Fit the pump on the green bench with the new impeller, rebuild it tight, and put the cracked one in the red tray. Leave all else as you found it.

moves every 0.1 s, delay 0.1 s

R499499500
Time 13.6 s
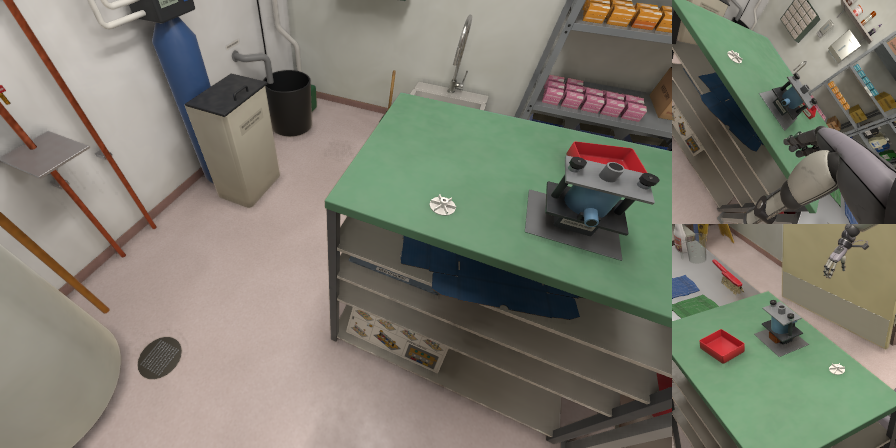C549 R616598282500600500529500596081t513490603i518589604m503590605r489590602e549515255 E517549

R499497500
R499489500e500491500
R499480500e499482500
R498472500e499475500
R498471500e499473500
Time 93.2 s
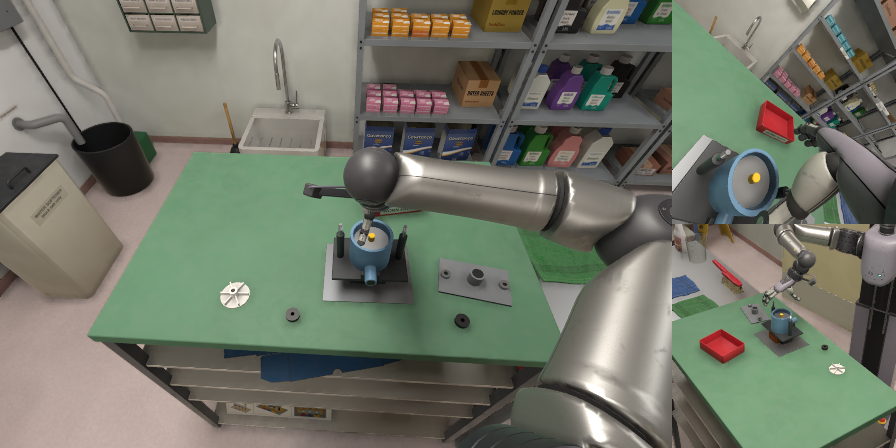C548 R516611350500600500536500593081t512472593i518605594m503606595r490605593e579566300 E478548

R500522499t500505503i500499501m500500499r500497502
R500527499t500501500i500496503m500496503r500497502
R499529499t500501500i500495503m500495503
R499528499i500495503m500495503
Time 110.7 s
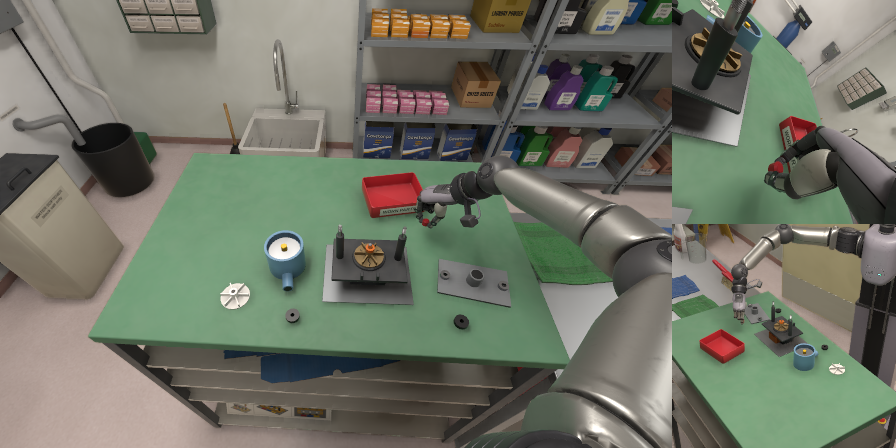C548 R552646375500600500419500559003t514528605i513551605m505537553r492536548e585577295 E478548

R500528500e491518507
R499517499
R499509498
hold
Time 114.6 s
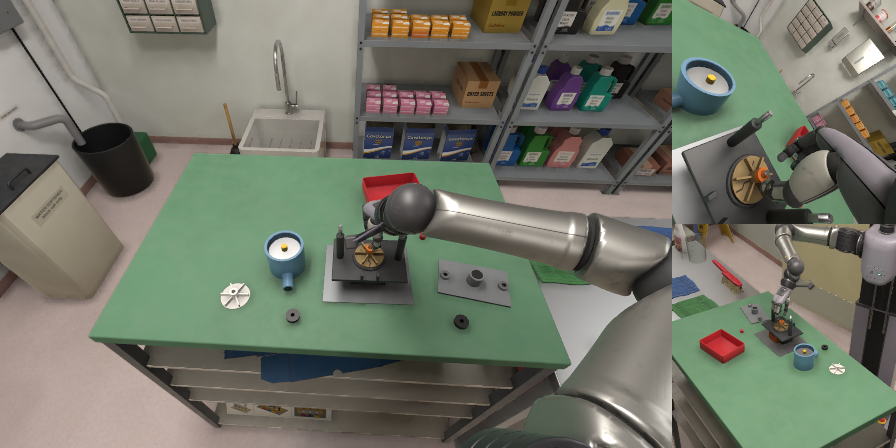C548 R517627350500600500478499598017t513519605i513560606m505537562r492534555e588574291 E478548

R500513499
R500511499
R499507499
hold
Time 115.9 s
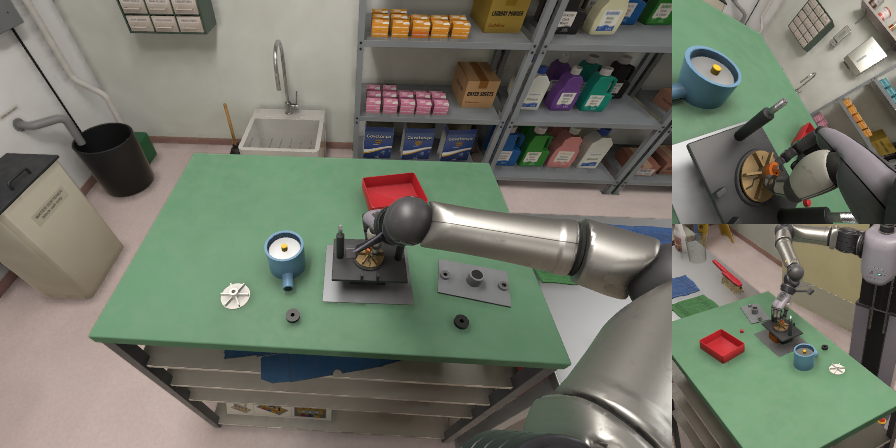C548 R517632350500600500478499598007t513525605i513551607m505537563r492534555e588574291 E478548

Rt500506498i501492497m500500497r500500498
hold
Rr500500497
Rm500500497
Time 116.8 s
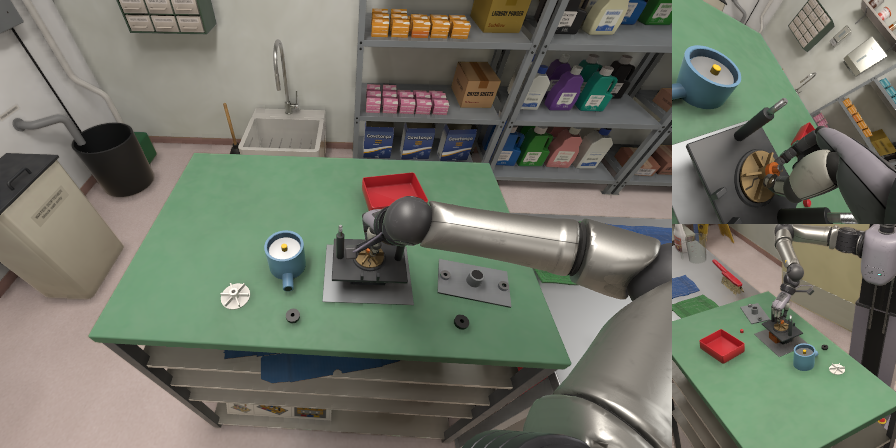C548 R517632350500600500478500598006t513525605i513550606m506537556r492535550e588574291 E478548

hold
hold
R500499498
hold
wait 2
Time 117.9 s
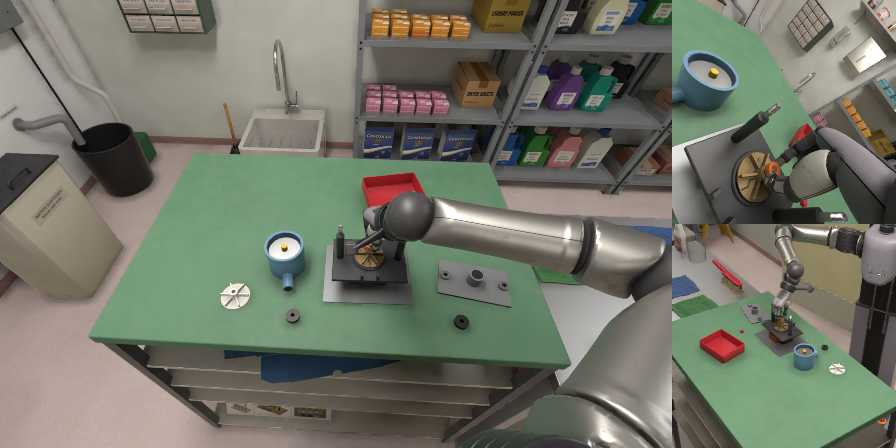C548 R517627350500600500478500598006t513525605i513551606m506537556r492535550e589573291 E478548

R501453500500497499500
R507446504500496500500
R518447509500495500500
R534462517500495500500
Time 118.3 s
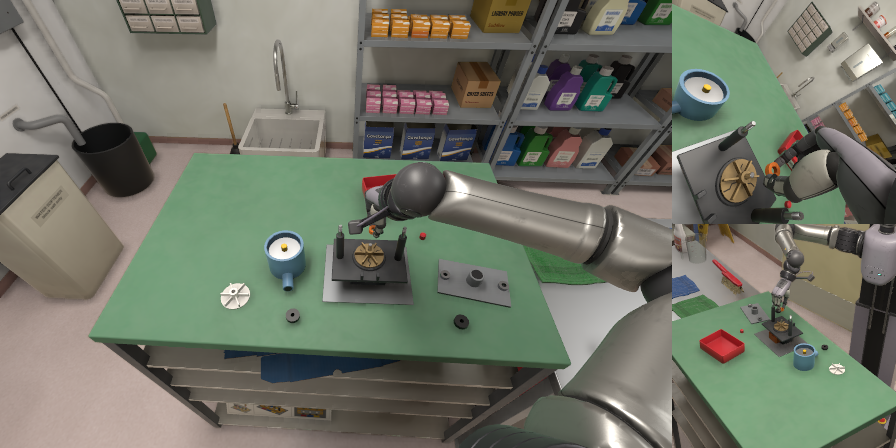C548 R518612350500600500475500597006t513525605i513550606m506537556r492535550e590571289 E478548

R547481523500495500500
R555503528500495500500
R557518529500495500500
R556529528500495499500
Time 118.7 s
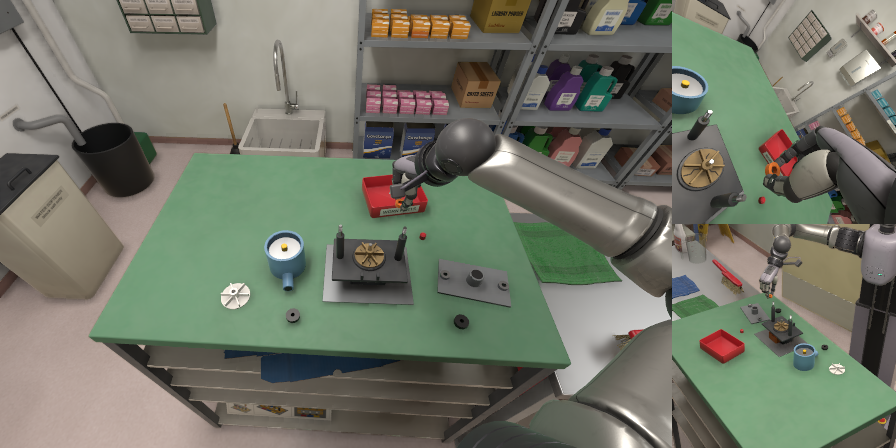C548 R534607358500600500469500595006t513525605i513550606m506537556r492535550e594574283 E478548

R554536527500495499500
R551541526500495499500
R548545525501495500500
R545549522501495500500
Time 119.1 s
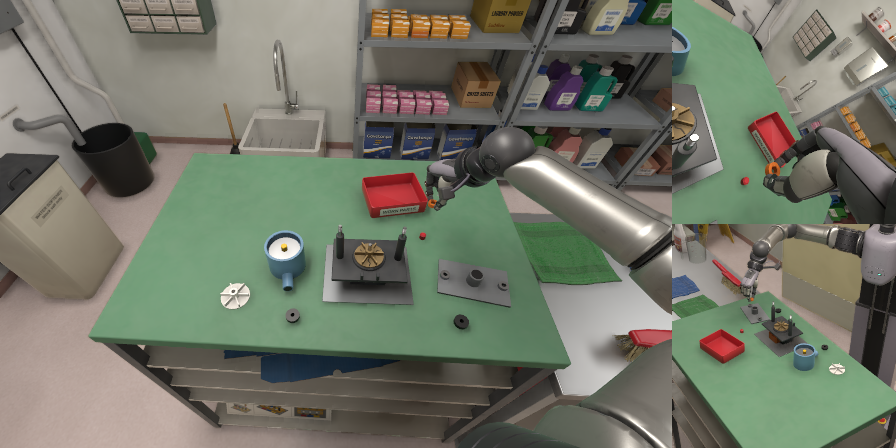C548 R552619368500600499463501593006t513525605i513550606m506537556r492535550e596576280 E478548

R542552520501495500500
R537556518501495499500
R530557515501495499500
R521552511500495499500
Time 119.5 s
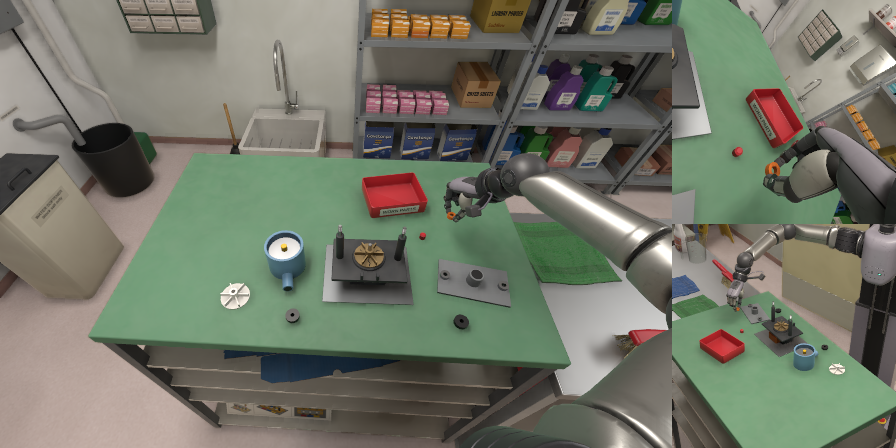C548 R566637375499600500457500590006t513525605i513550606m506537556r492535550e593577285 E478548

R513543506
R505530503
R501519500501499500500
R499509499
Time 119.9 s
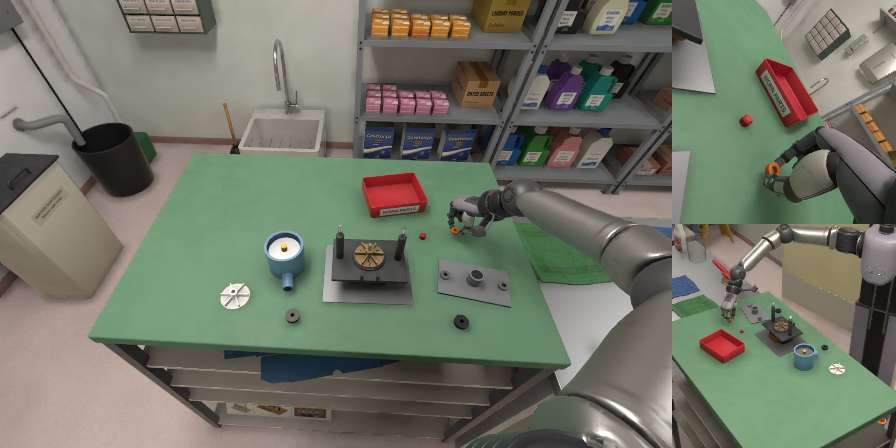C548 R571652377500600500454500589006t513525605i513550606m506537556r492535550e589578290 E478548

hold
R499500499
hold
hold
R499501499
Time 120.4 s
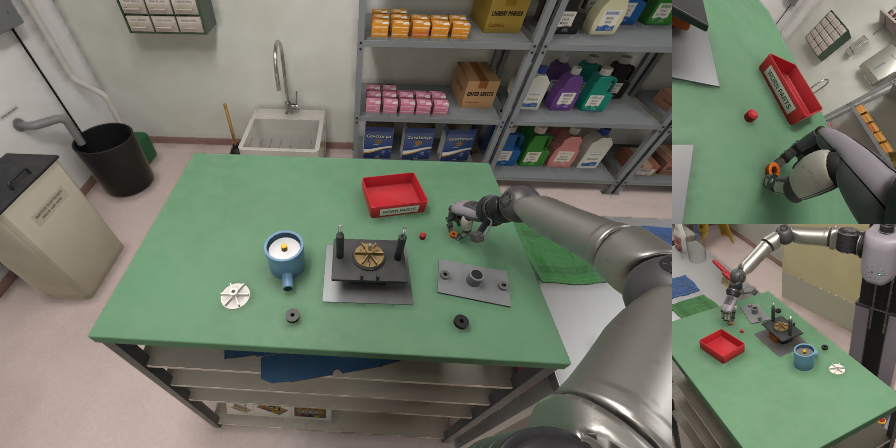C548 R571653377500600501454499589006t513525605i513550606m506537556r492535550e589578290 E478548

R499502499
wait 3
R499501499t500503499i501497499
R499499499t500501500i500501500
Rt500498500i500502500
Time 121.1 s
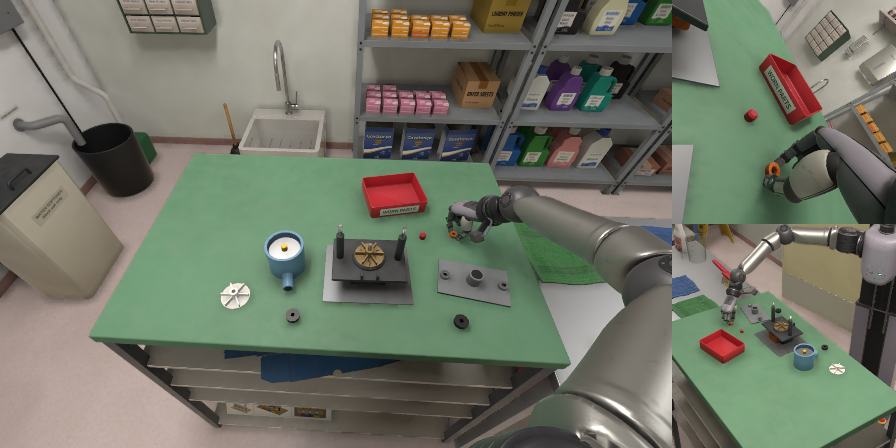C548 R571653377500600501454499589007t513524605i513550606m506537556r492535550e589578290 E478548

R499497499t500497500i499503500
R499490499t500496500i499504500
R497479499500501500500t500493500i499509500m500500502r500500501
R491463495500502500500t500492500i500511500r500499503
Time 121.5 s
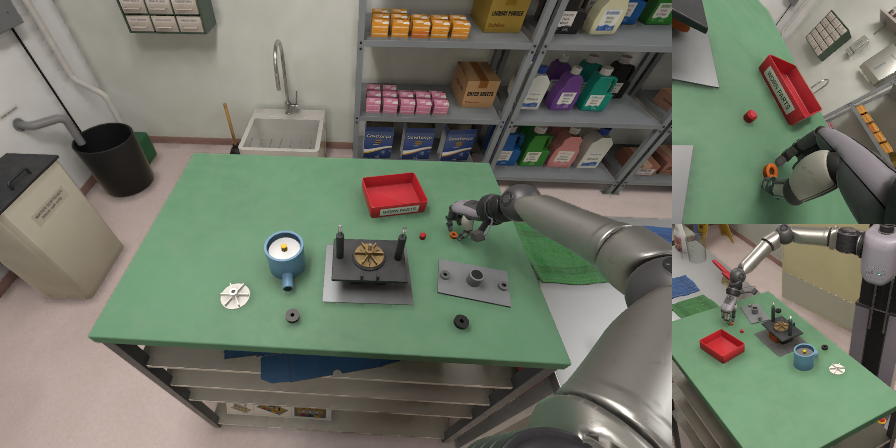C548 R571651377500600500454500589014t513520605i512556606m506537557r492535551e590578289 E478548

R483451491500504500500t500495500r500499504
R473444486500504500500m500500502
R465443482500505500500m500500504r500500502
R460445479500505500500
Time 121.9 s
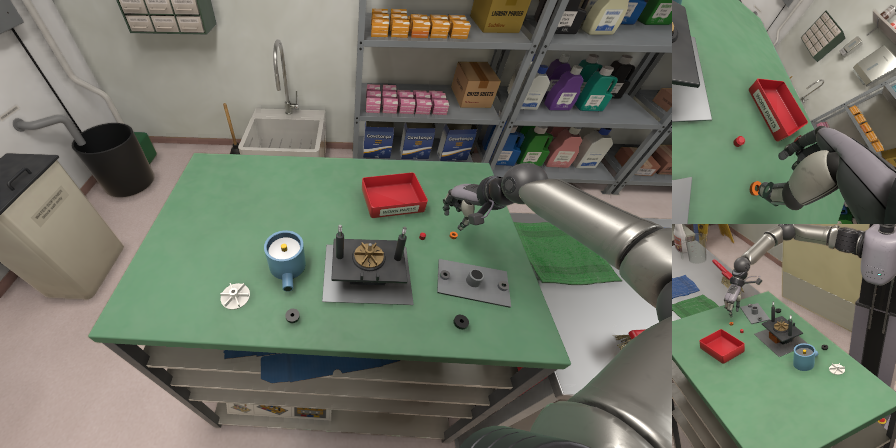C548 R563634373500600500458500591023t513515605i513564606m506537560r492534554e594576283 E478548

R456448478500506500500r500500501
R453452476500506500500
R451455475500505500500
R448459474500505500500
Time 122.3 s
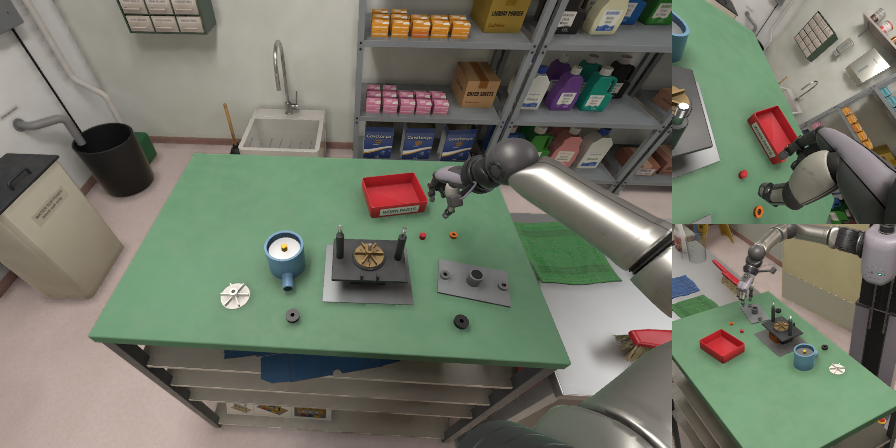C548 R548617366500600501464499593023t513515605i513564606m506537562r492534555e596576280 E478548

R446463473500505500500
R443469471499505500500
R442478470499505500500e488488520
R446496472499505500500
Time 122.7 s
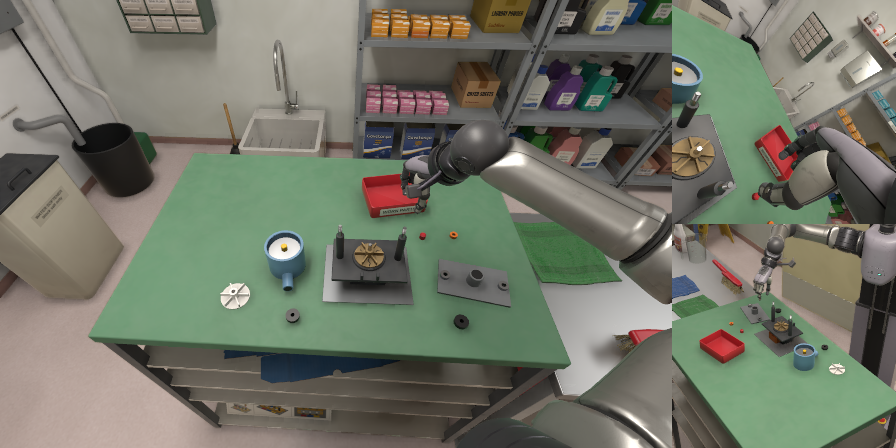C548 R528605355500600500470500595023t513515605i513564606m506537562r492534555e593572284 E478548

R454516477500505500500
R468537485500505500500
R482550491500504501500
R492549495500503501500
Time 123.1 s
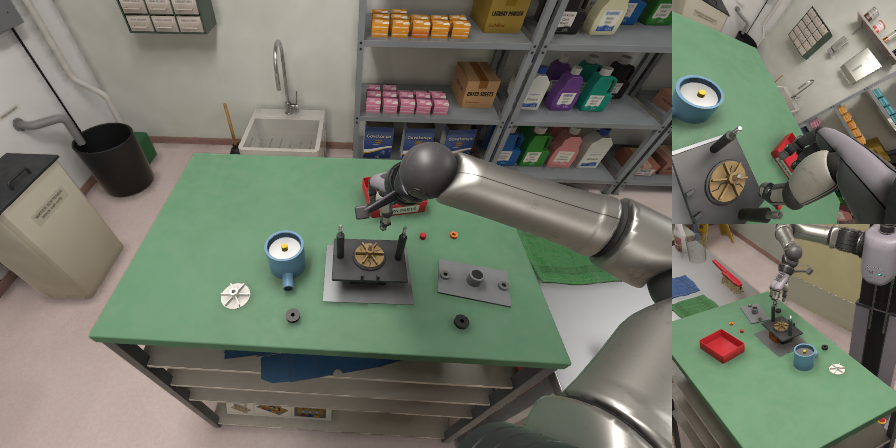C548 R518615350501600500475500597023t513515605i513564606m506537562r492534555e589571290 E478548

R497539497500502501500
R499522499500502500500
R499510499
hold
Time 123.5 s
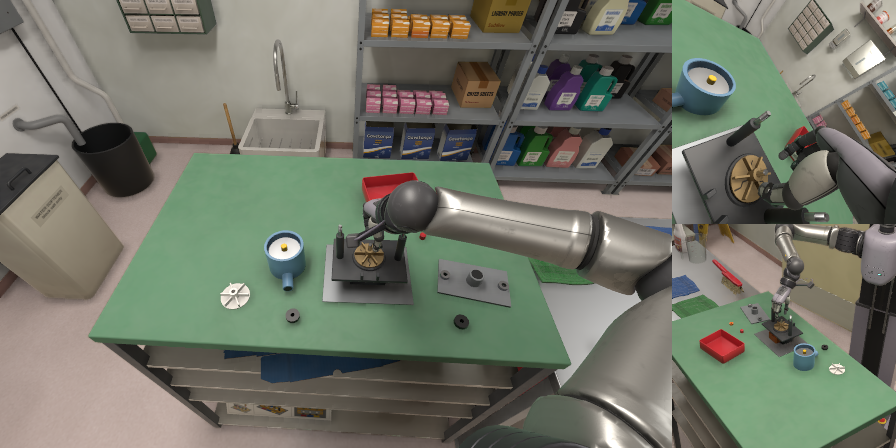C548 R517625350500600500477500597023t513515605i513564606m506537562r492534555e589572291 E478548

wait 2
R500501500500502500500
R500502500500504500500
R499505500500508500500
R499508499500511500500
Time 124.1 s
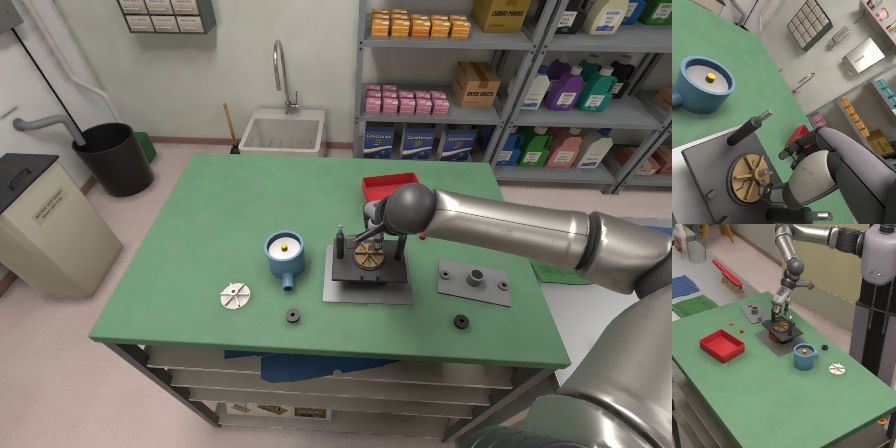C548 R517626350500600500480500598023t513515605i513564606m506537562r492534555e588572291 E478548

R498510499500514500500
R498511499500515500500
R499511499500514500500
R499512499500511500500
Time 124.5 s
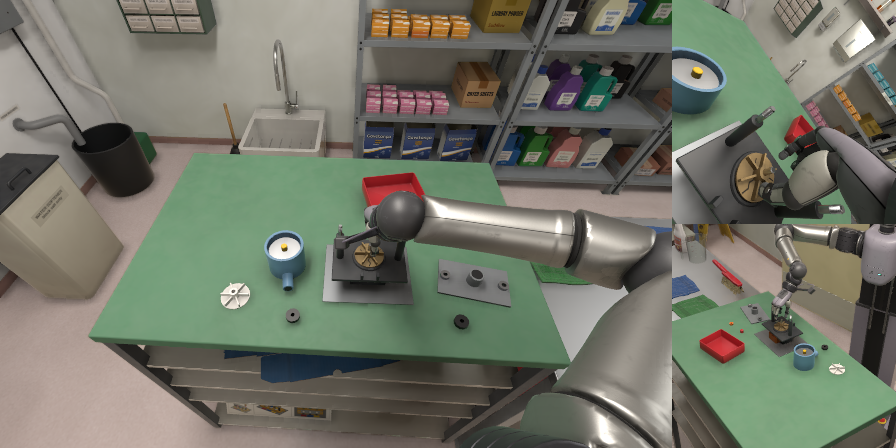C548 R517629350500600500496500600023t513515605i513564606m506537562r492534555e585572295 E478548

R500513499
R499513499
R499509500
hold
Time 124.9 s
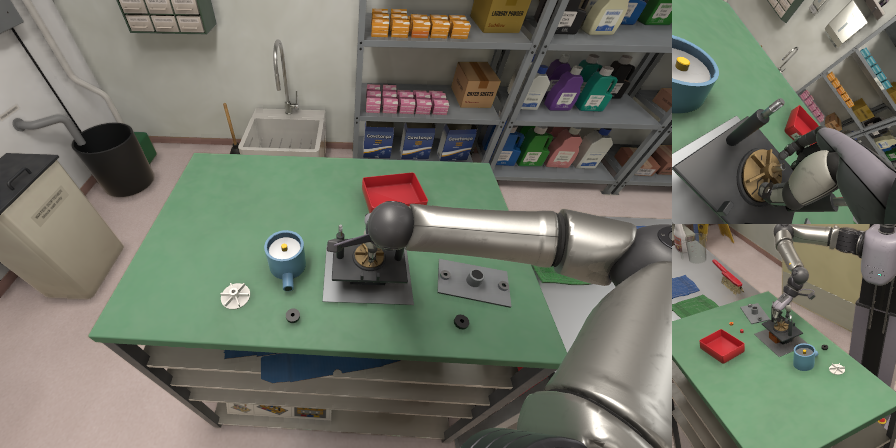C548 R517634350500600500503500600023t513515605i513564606m506537562r492534555e584573296 E478548

hold
hold
hold
Rt500506500i500494500
hold
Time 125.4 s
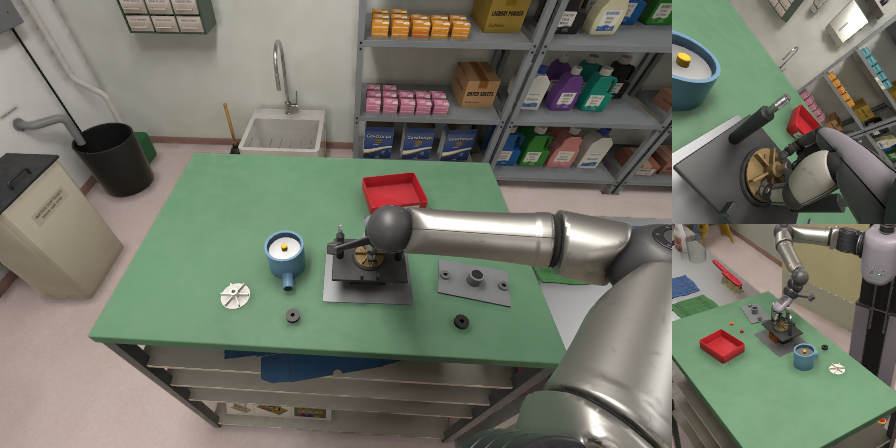C548 R517635350500600500503500600021t513516605i513563606m506537562r492534555e584573296 E478548

Rt500505500i500493500
Rt500505500i500493500
Rt499505500i500493500
Rt500505500i501493500
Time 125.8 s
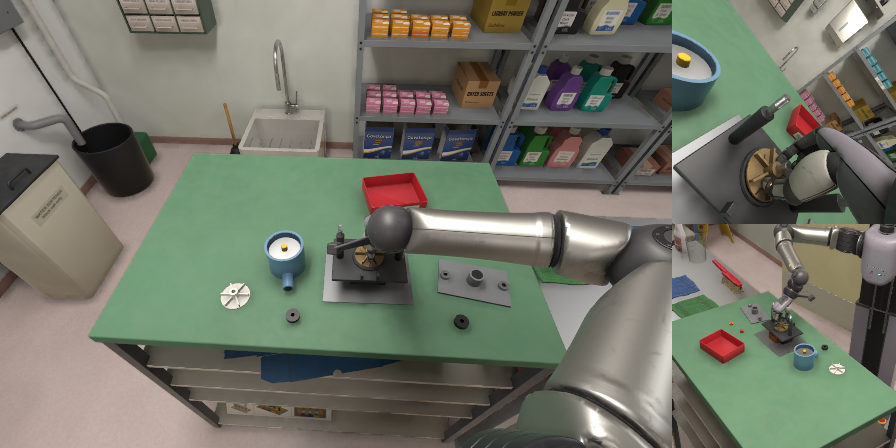C548 R517635350500600500503500600010t513523605i513554606m506537562r492534555e584573296 E478548

Rt500505500i501493500
Rt500506500i501496500
Rt500503499i500495499
Rt500509497i501489496m500500499r500500499
Rt501516494i503482493m500500497r500500497
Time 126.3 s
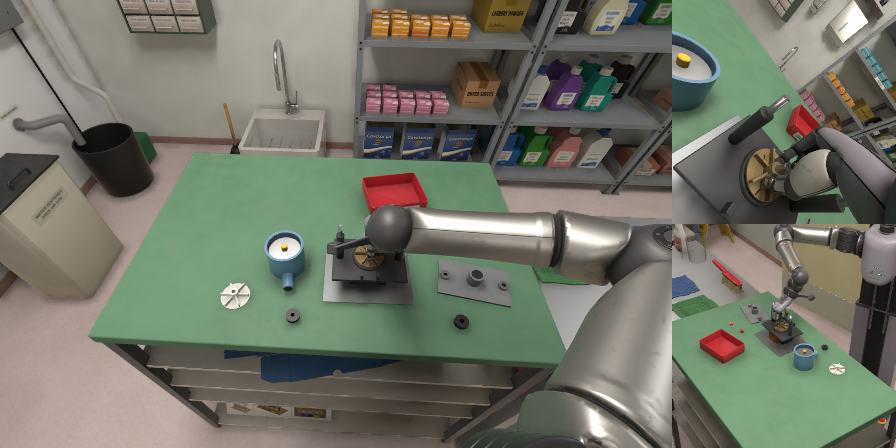C548 R517635350500600500503500600007t513525605i513551607m506537562r492534555e584573296 E478548

Rt502520493i504479491
Rt501514495i503485494m500500497
Rt500509498i501490497m500500497r500500498
Rr500500498
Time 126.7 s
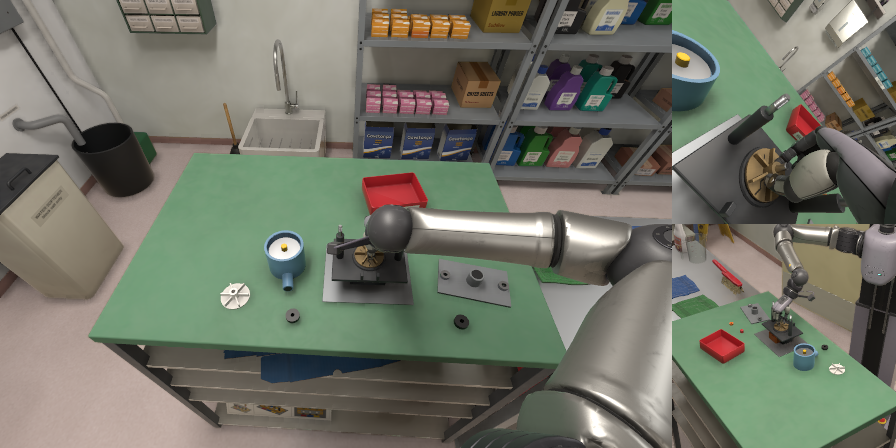C548 R517635350500600500503500600005t513526605i513550606m506537558r492534552e584573296 E478548

Rm500500497r500500498
Ri502489496r500500498
hold
Rt501509497m500500498r500501498
R499497499
R499494499
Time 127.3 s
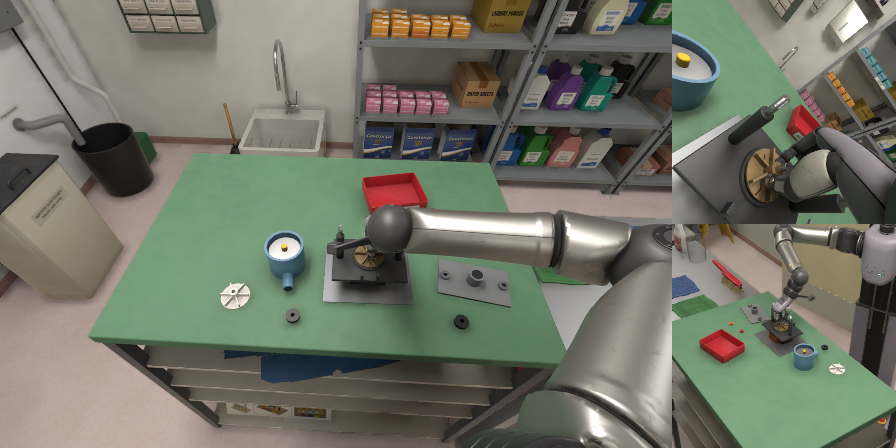C548 R517635350500600500503500600006t513526605i513550606m506537554r492535549e584573296 E478548

R499491499
R499488498t501511497i502488496m500501499r500501499
R499484498t501513496i502486495
R499482498t501515495i502484494
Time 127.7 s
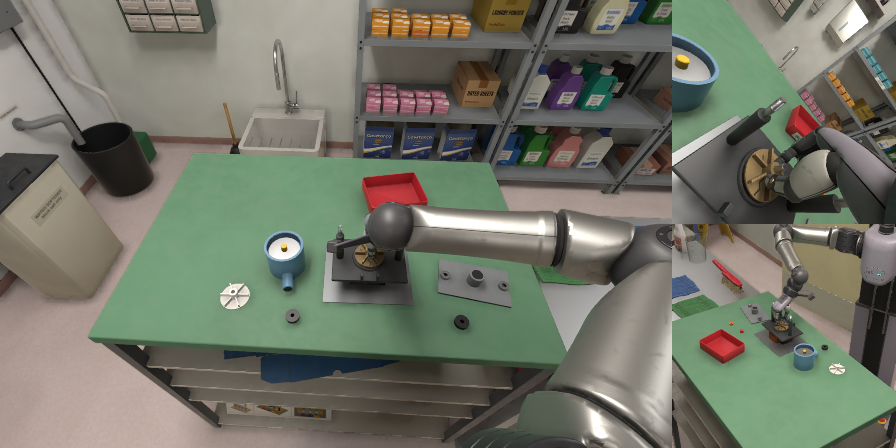C548 R517633349500600500503500600006t513526604i513550606m506538553r492536548e584572295 E478548

R499480499t501516495i503482493r500501499
R499476499t502518494i504480492
R499476498t502519493
R499477498
